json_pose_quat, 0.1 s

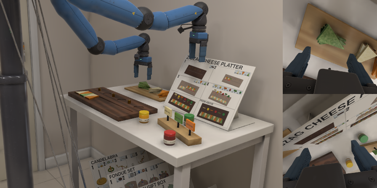R 717 -44 271, 0 0 -100, 0 -100 0, 94. L 588 394 91, -1 0 -100, 59 -81 0, 85. Base. Camera -23 -1486 520, 30 92 -26, 95 -30 2
{"right": {"position": [0.717, -0.044, 0.271], "rotation": [0.000, 1.000, 0.000, 0.000], "gripper": 0.094}, "left": {"position": [0.588, 0.394, 0.091], "rotation": [0.000, -0.951, -0.309, 0.004], "gripper": 0.085}, "base": [0.000, 0.000, 0.000]}

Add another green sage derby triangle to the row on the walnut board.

{"right": {"position": [0.716, -0.044, 0.272]}, "left": {"position": [0.606, 0.402, 0.093], "rotation": [0.001, -0.963, -0.271, -0.002]}}
